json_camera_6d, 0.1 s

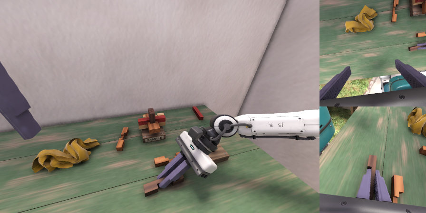R 10 242 348, -67 73 15, -32 -47 82, 11. L -280 45 159, 0 87 49, 97 -13 22, 128. Base. Camera 401, 0 -87 -49
{"right": {"position": [0.010, 0.242, 0.348], "rotation": [-0.670, -0.502, -0.546, -0.323, -0.466, 0.824], "gripper": 0.011}, "left": {"position": [-0.280, 0.045, 0.159], "rotation": [-0.252, -0.478, 0.842, 0.968, -0.125, 0.218], "gripper": 0.128}, "base": [0.000, 0.000, 0.000]}

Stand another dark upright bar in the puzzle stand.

{"right": {"position": [0.010, 0.239, 0.348], "rotation": [-0.670, -0.502, -0.547, -0.323, -0.466, 0.824], "gripper": 0.000}, "left": {"position": [-0.280, 0.045, 0.159], "rotation": [-0.252, -0.478, 0.842, 0.968, -0.125, 0.218], "gripper": 0.128}, "base": [0.000, 0.000, 0.000]}
